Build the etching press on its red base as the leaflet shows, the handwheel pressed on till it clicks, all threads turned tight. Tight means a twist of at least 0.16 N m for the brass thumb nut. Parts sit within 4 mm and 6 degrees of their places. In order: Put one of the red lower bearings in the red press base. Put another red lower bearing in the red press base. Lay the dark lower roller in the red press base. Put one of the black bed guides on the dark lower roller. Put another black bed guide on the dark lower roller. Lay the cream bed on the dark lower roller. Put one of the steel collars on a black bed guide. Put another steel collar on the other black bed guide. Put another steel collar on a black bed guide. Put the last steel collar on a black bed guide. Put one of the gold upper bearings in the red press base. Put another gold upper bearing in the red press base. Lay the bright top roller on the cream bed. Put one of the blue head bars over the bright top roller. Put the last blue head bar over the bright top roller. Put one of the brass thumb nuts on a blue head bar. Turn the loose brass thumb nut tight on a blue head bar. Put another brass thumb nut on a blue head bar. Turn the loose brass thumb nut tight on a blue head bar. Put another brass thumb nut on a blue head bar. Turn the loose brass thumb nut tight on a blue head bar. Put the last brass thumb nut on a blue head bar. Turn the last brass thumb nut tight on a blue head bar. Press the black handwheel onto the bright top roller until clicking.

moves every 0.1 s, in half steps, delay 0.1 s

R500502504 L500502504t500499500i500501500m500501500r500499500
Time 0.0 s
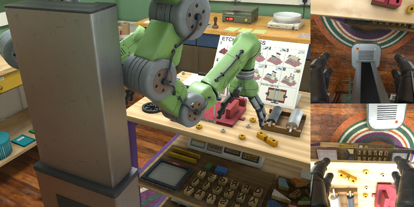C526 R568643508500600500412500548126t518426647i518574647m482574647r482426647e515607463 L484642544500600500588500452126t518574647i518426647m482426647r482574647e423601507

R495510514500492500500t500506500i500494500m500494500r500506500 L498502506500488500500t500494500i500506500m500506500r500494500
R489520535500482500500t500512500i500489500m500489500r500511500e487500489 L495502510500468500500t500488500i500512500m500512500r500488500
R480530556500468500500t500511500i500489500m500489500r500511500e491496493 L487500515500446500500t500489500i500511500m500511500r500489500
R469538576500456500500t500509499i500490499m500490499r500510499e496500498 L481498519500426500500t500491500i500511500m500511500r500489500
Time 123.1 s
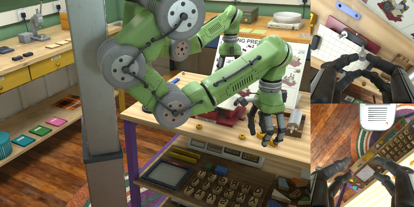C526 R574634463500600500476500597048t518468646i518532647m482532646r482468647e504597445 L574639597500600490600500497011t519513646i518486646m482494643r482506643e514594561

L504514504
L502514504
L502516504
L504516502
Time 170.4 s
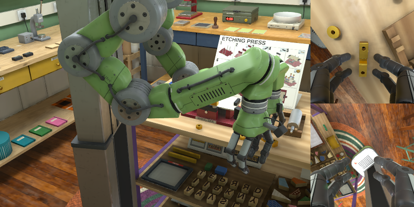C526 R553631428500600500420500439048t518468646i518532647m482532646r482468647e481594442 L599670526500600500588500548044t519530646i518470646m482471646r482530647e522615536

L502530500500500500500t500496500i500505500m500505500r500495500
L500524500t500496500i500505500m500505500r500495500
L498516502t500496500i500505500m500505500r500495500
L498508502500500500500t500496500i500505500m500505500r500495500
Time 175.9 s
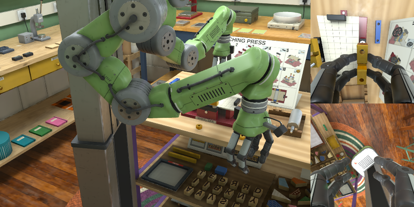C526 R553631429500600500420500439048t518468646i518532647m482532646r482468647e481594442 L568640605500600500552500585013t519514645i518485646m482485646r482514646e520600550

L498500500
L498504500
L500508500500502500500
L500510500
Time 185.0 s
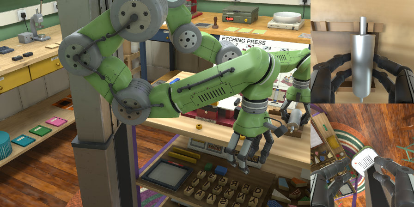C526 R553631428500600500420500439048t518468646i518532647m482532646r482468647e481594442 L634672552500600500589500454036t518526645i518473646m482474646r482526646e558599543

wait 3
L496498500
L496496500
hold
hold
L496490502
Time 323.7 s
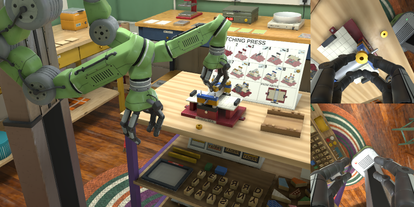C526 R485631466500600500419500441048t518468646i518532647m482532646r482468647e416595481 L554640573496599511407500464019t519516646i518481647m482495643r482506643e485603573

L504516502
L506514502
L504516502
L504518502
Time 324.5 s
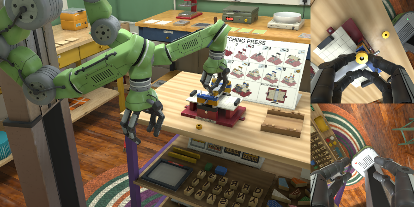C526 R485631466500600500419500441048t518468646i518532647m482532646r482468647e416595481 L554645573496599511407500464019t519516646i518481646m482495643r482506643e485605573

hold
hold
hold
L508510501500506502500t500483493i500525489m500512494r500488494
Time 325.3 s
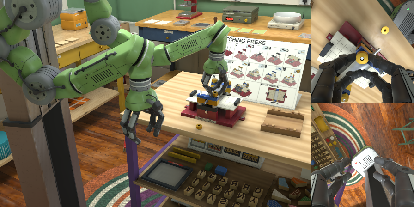C526 R485631466500600500419500441048t518468646i518532647m482532646r482468647e416595481 L555646573499599512400500492018t519516647i518483646m482495643r482505642e484606573

L520508499500614500500
L518508497500614500500
L516508493500614500500
L515508491500614500500
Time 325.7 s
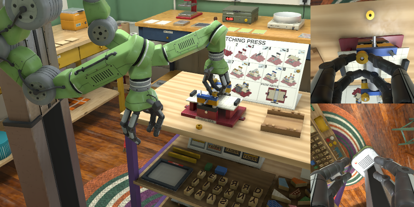C526 R485631466500600500419500441048t518468646i518532647m482532646r482468647e416595481 L558646572508599508427500568018t519516646i518483646m482495642r482505642e482606574

L513508489500614500500
L509508487500612500500
L507508487500612500500
L503508488500614500500
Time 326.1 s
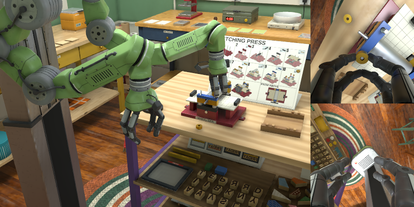C526 R485631466500600500419500441048t518468646i518532647m482532646r482468647e416595481 L559646570511599501492500600018t519516646i518483646m482495642r482505642e481605574

L501506488498614498500
L499506490498612500500
L495508492500612500500
L493508492500614500500
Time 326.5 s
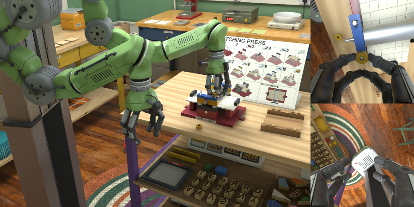C526 R485631466500600500419500441048t518468646i518532647m482532646r482468647e416595481 L558646566507599491576500565018t519516646i518482646m482495642r482505642e481603575

L494506494498614500500
L492506499498614500500
L492506503500614498500
L492506505500614500500
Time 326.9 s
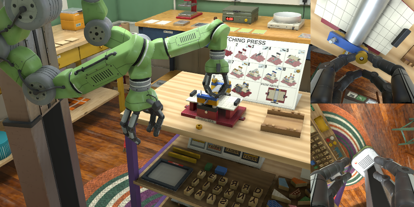C526 R485631466500600500419500441048t518468646i518532647m482532646r482468647e416595481 L555646565498599488599500487018t519515646i518482646m482495642r482505642e483599576

L492506507500614500500
L495506510498614500500
L495506512498614500500
L499506514500614500500
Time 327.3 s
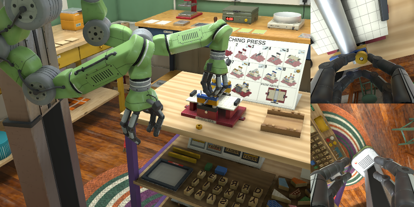C526 R485631466500600500419500441048t518468646i518532647m482532646r482468647e416595481 L552646567490599493556500417018t519515646i518482646m482495642r482505642e484593575

L501506516500614500500
L503506516500614500500
L507506516500606500500
L507506510500566500500
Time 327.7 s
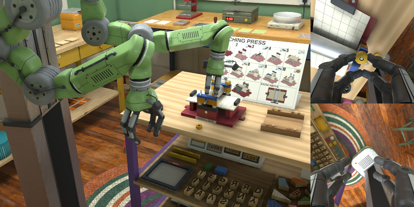C526 R485631466500600500419500441048t518468646i518532647m482532646r482468647e416595481 L551646570489599503476500403018t519515646i518482646m482495642r482505642e484588574

L506506504500526500500
hold
Le492488495
hold
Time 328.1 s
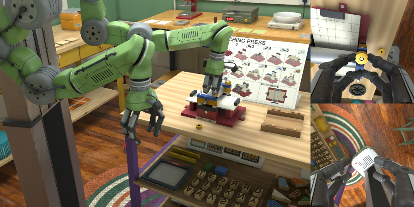C526 R485631466500600500419500441048t518468646i518532647m482532646r482468647e416595481 L551646571489599505457500410018t519515646i518482646m482495642r482505642e484587574

hold
L506506502500498502500t500483493i501526488m500515492r500485492
L506506504500494502500t500494498i500509497m500505498r500495498
L506506502500482500500t500501500i500499500m500499500r500501500
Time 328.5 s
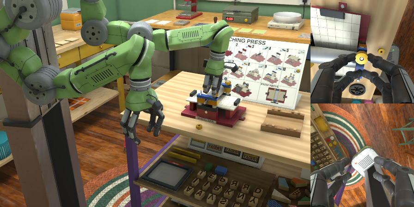C526 R485631466500600500419500441048t518468646i518532647m482532646r482468647e416595481 L551646571489599505458500409018t519516646i518482646m482495643r482505642e484586574

L504506498500464500500m500499500r500501500
L504506494500432500500t500501500i500498500m500499500r500501500
L503506490500402500500t500501500i500498500m500498500r500502500
L505506488500390500500t500505500i500495500m500492501r500508501
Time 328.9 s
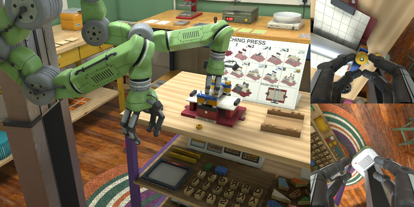C526 R485631466500600500419500441048t518468646i518532647m482532646r482468647e416595481 L551646569488599500495500400024t518519647i518479647m482492643r482508643e484587574

L507504487500388502500t500508499i500493500m500486502r500514502
L511504489500388502500t500505500i500495500m500486503r500514503
L513504491500388500500i500499500m500490502r500510502
L516506493500388500500m500494501
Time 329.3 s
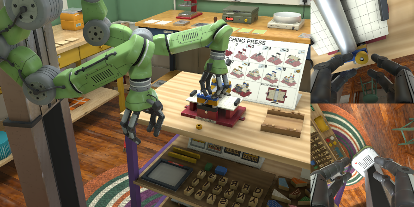C526 R485631466500600500419500441048t518468646i518532647m482532646r482468647e416595481 L553646566491599491571500430036t518525647i518473647m482479646r482521645e484593575

L518506495500388500500r500503501
L520504499500388500500i500501500
L518504501500388500500
L518506505500388502500r500501500
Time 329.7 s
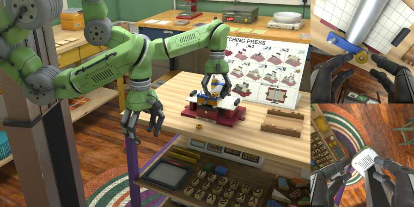C526 R485631466500600500419500441048t518468646i518532647m482532646r482468647e416595481 L556646565501599488600500506035t518525647i518474647m482475646r482525647e482599575

L517506509500388500500
L517504511500388500500
L513504513500388500500
L511504513500388500500
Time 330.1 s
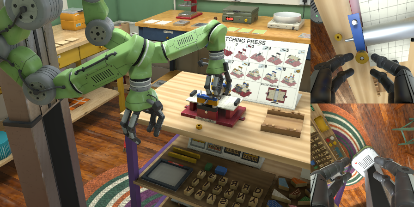C526 R485631466500600500419500441048t518468646i518532647m482532646r482468647e416595481 L559646567509599493562500579035t518525647i518474647m482475646r482525646e481604575

L507506516500388502500
L505506516500388502500
L503506516500388500500
L499506516500388500500
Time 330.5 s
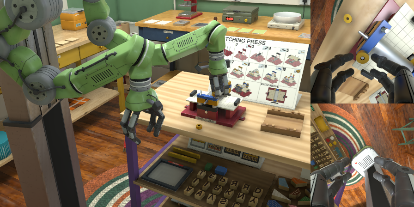C526 R485631466500600500419500441048t518468646i518532647m482532646r482468647e416595481 L560646570511599502483500598035t518525647i518474647m482475646r482526646e481606574

L495504514500388500500
L493504513500388500500
L493504509500388500500
L490506507500388502500
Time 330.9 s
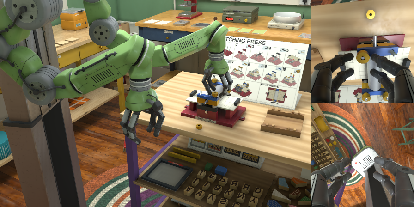C526 R485631466500600500419500441048t518468646i518532647m482532646r482468647e416595481 L558646573507599510415501552035t518525647i518474647m482475646r482526646e482607574

L490506505500390502500
L490506501500390502500
L492506499500396500500
L496508498500436500500
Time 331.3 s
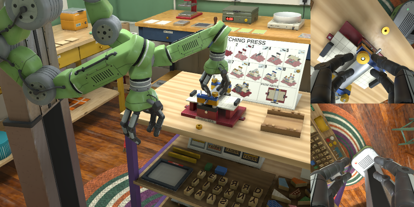C526 R485631466500600500419500441048t518468646i518532647m482532646r482468647e416595481 L555646573498599511402500482035t518525647i518474647m482475646r482526646e485607573

L502506500500478502500
L504506502
L504508502500500500500
L504508502
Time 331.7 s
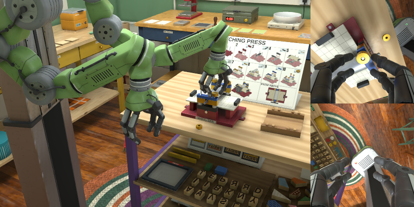C526 R485631466500600500419500441048t518468646i518532647m482532646r482468647e416595481 L554646573494599510411499454035t518525647i518474647m482475646r482526646e486606573

hold
hold
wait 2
L506510502
hold
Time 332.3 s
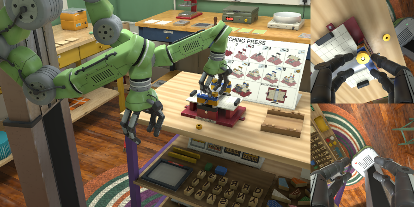C526 R485631466500600500419500441048t518468646i518532647m482532646r482468647e416595481 L554646573494599511411500454035t518525647i518474647m482475646r482526646e486607573

hold
L504506502
hold
L504506502500502500500t500494500i500506500m500505500r500495500
L504508502500504500500t500488500i500511500m500510500r500489500
L506508502500512500500t500488500i500512500m500511500r500488500
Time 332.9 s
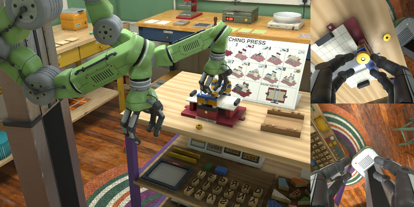C526 R485631466500600500419500441048t518468646i518532647m482532646r482468647e416595481 L554646573495599511411500455032t518524647i518475647m482476646r482525646e485607573

L508506503500526500500t500498499i500502499m500501499r500498499
L512506505500550500500t500492496i500511495m500508496r500492496
L518508505500584500500t500483491i500523488m500519490r500482490
L520506503500606500500t500478489i500529485m500526487r500475487
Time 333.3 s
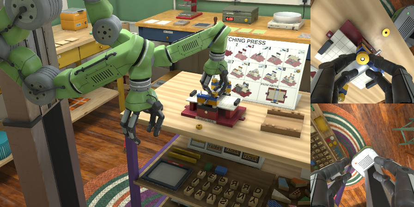C526 R485631466500600500419500441048t518468646i518532647m482532646r482468647e416595481 L555646573498599512401500483019t518518647i518483646m482487644r482513644e485607573

L520504499500612500500i500527486m500518490r500482490
L520504497500612500500t500476489i500529486m500516492r500483492
L518504493500612500500
L517504491498614500500
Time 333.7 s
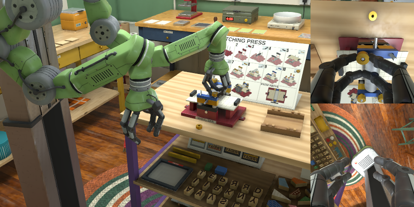C526 R485631466500600500419500441048t518468646i518532647m482532646r482468647e416595481 L558646573506599510415499553018t519517646i518484645m482495640r482505641e483607573

L515504489498614500500
L511504487500612498500
L509504487500612498500
L505504486498612500500
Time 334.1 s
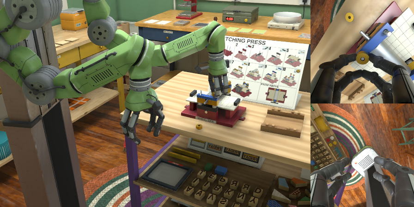C526 R485631466500600500419500441048t518468646i518532647m482532646r482468647e416595481 L560646569512599501495500600018t519517646i518483646m482494641r482505641e481607574

L503504486498614500500
L499504488500614500500i500530485
L495504488500612500500
L493506490500612500500
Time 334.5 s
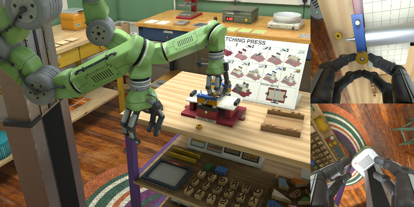C526 R485631466500600500419500441048t518468646i518532647m482532646r482468647e416595481 L558646566508599492572500570018t519516646i518483646m482494641r482505641e481605575

L492504495498614500500
L490504497498614500500
L490504501500614500500
L490504503500614500500t499478490i501531484
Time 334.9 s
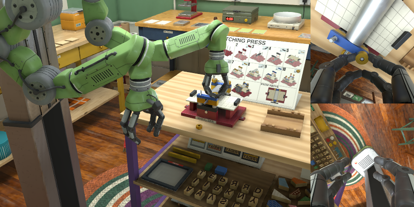C526 R485631466500600500419500441048t518468646i518532647m482532646r482468647e416595481 L555646565499599488600500492018t519516646i518482646m482494641r482505641e482601576

L490504507500614502500
L493504509500612502500
L495504512500612500500
L497504514498614500500
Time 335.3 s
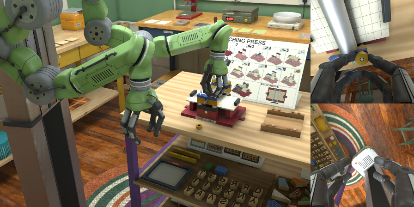C526 R485631466500600500419500441048t518468646i518532647m482532646r482468647e416595481 L552646567490599493560500420018t518516646i518482646m482494641r482505641e484595575

L499504516500614500500t500479490i501532484
L503504516500614500500
L507504518500614500500
L507504514500588500500
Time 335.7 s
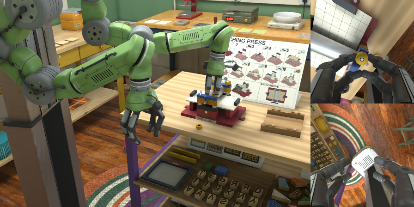C526 R485631466500600500419500441048t518468646i518532647m482532646r482468647e416595481 L551646570488599502479500402018t518516646i518482646m482494641r482505641e484590574

L507504508500542500500
hold
hold
L506504502500498500500t500483493i501525489m500513494r500488494
L504504502500494500500t500494498i500509497m500504498r500496498
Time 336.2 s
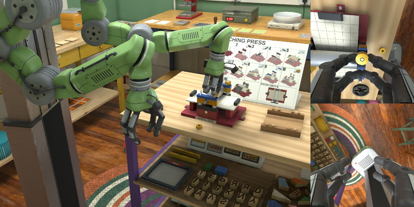C526 R485631466500600500419500441048t518468646i518532647m482532646r482468647e416595481 L552646571489599506452500412018t518516646i518483646m482494641r482505641e484588574

L504504500500480500500t500501500i500499500m500499500r500501500
L504506498500464500500i500499500m500499500r500501500
L501506492500432502500t500501499i500498500m500499500r500501500
L503506488500402502500t500501499i500498500m500498500r500502500
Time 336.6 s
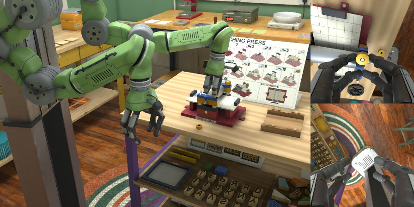C526 R485631466500600500419500441048t518468646i518532647m482532646r482468647e416595481 L552646571489599505461500408021t518519647i518481646m482493642r482507642e484589574

L505506488500390500500t500505500i500495500m500493501r500508501
L507504487500388500500t500506500i500493500m500488503r500513503
L509504487500386500500m500487503r500514503
L511504489500386500500i500498500m500490503r500510503
